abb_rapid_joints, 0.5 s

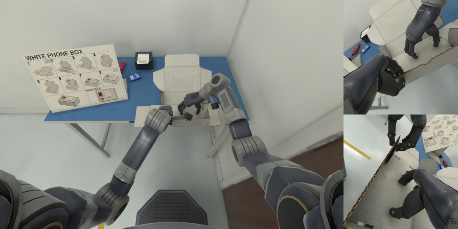R joints 12 45 -24 51 54 -87 -81, 558 -98 817, 1 1 -100, 3 100 1, 70, tips 16 3 124, 24 88 125, 7 89 125, -10 40 65, -21 39 58. L joints -21 13 -13 101 -14 -78 37, 469 6 861, 4 -14 -99, -100 -4 -3, 5, tips 16 -43 120, 21 -62 124, 4 -64 123, -12 -66 122, -28 -68 109. Torso joints 594. Base. Head 0 55. Camera 103 0 1445, 57 0 -82, 0 -100 0
T_ROB_R: MoveAbsJ [11.5,44.6,-24.5,51.2,53.8,-86.5,-81.2], vmax, fine, tool0;
T_ROB_R: g_MoveTo 69.9;
T_ROB_R: Set_thumb [15.7,3.4,123.8];
T_ROB_R: Set_index [24.0,87.7,125.0];
T_ROB_R: Set_middle [6.8,88.9,124.7];
T_ROB_R: Set_ring [-10.0,40.1,64.6];
T_ROB_R: Set_little [-21.5,39.2,58.4];
T_ROB_L: MoveAbsJ [-20.8,13.3,-12.7,101.3,-13.8,-78.4,37.4], vmax, fine, tool0;
T_ROB_L: g_MoveTo 5.1;
T_ROB_L: Set_thumb [15.7,-42.7,120.2];
T_ROB_L: Set_index [20.9,-61.7,123.6];
T_ROB_L: Set_middle [4.0,-63.9,122.6];
T_ROB_L: Set_ring [-12.4,-66.1,121.6];
T_ROB_L: Set_little [-27.8,-67.9,109.4];
Set_torso [594.4];
Set_base [0.0,0.0,0.0];
Set_head [0.0,55.0];

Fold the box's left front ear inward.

T_ROB_R: MoveAbsJ [11.4,44.4,-24.5,50.1,53.6,-85.9,-81.8], vmax, fine, tool0;
T_ROB_R: g_MoveTo 68.1;
T_ROB_R: Set_thumb [15.4,5.4,124.1];
T_ROB_R: Set_index [24.0,88.4,125.0];
T_ROB_R: Set_middle [6.6,88.0,125.1];
T_ROB_R: Set_ring [-10.1,40.3,64.2];
T_ROB_R: Set_little [-21.2,39.2,58.4];
T_ROB_L: MoveAbsJ [-18.4,11.4,-11.6,103.3,-11.2,-76.0,31.7], vmax, fine, tool0;
T_ROB_L: g_MoveTo 13.3;
T_ROB_L: Set_thumb [14.5,-34.4,120.4];
T_ROB_L: Set_index [21.0,-67.3,123.5];
T_ROB_L: Set_middle [3.9,-73.2,123.1];
T_ROB_L: Set_ring [-12.5,-74.9,121.6];
T_ROB_L: Set_little [-27.9,-76.2,109.4];
